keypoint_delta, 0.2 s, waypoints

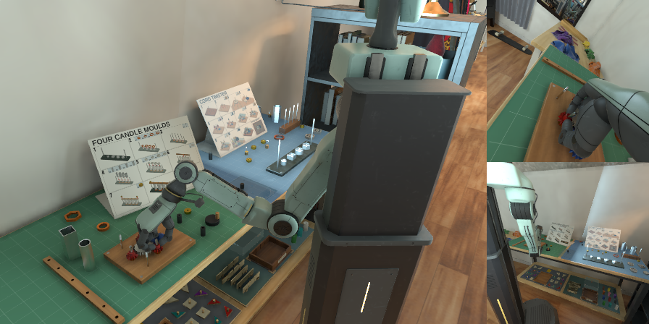R -253 784 868, -4 100 -1, -78 -4 -62, 4, tips 22 39 128, 24 70 130, 8 54 76, -13 51 68. Base. Camera 821, 1 47 88, 100 -3 0

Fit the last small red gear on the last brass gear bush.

R499503500498500497506501503t501506498i501493496m500499501r500499500 B500500500
